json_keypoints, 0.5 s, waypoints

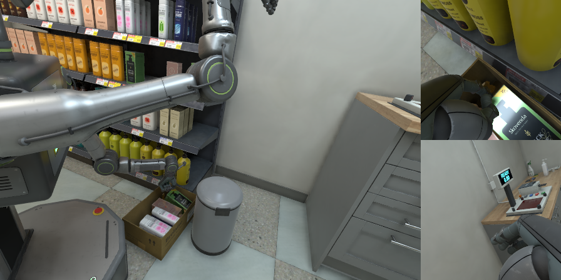R 712 9 1188, 46 72 -52, 86 -50 8, 114, tips 18 -13 147, 25 124 148, 5 125 149, -15 125 145, -33 123 122. L 583 285 165, 25 -39 -89, 37 -81 46, 0, tips 39 -93 112, 34 -128 145, 6 -48 76, -12 -45 70, -26 -45 65. Camera 303 -643 1045, 42 80 -44, 91 -40 13
{"right": {"points": [656.2, -76.7, 1250.2, 653.9, 43.0, 1182.5, 769.6, -24.1, 1192.8], "thumb": [17.7, -12.7, 147.0], "index": [25.1, 124.1, 148.4], "middle": [4.7, 124.6, 149.1], "ring": [-14.9, 125.1, 144.7], "little": [-33.4, 122.9, 122.4]}, "left": {"points": [552.8, 332.1, 271.0, 586.5, 277.1, 169.3, 579.1, 293.2, 160.1], "thumb": [38.5, -93.1, 111.9], "index": [34.2, -127.7, 145.2], "middle": [6.3, -48.3, 75.9], "ring": [-11.6, -44.8, 69.9], "little": [-26.5, -44.8, 65.0]}}

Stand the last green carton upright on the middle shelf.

{"right": {"points": [656.1, -76.6, 1250.1, 653.8, 43.1, 1182.5, 769.5, -24.0, 1192.9]}, "left": {"points": [553.1, 308.1, 306.8, 587.3, 246.4, 209.2, 585.0, 263.7, 199.5], "thumb": [38.4, -93.1, 111.9], "index": [35.3, -122.2, 146.8], "ring": [-11.5, -44.8, 70.3], "little": [-26.1, -45.1, 65.3]}}
